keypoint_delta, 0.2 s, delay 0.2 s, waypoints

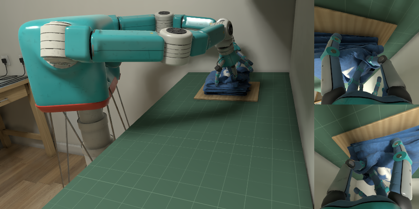R 287 307 987, 29 93 24, -10 -22 97, 0, tips 0 -6 120, 75 0 122, 0 5 119, -75 0 122. L 333 310 1099, 17 89 -42, 84 10 54, 0, tips 0 7 121, 75 0 122, 0 -6 120, -83 0 119. Base. Camera 393, -4 37 93, 99 11 0

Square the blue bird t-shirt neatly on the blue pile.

R500501499501499501500500501t500526477i500500500m500467466r500500500 L501503503500501501501500500t500472475i500500500m500534464r499500498 B500500500
